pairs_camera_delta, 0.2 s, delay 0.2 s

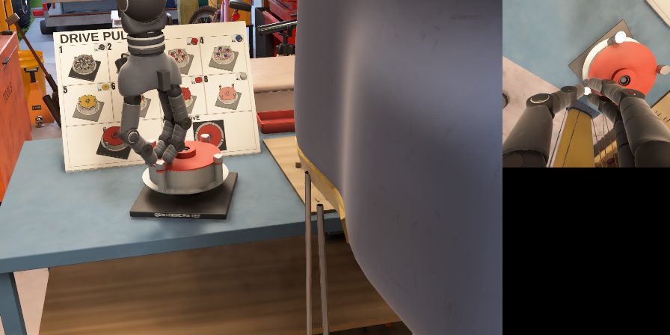R -165 -28 1054, 2 91 42, 73 -30 61, 4, tips 0 -14 176, 15 13 178, -15 13 178. Camera 534, -2 -91 -42

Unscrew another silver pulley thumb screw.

position x=+5 y=+0 z=+1 rotation rx=+1.4 ry=+43.5 rz=+19.8 grip=+1 index index_x=+0 index_y=+0 index_z=+0 middle middle_x=+0 middle_y=+0 middle_z=+0
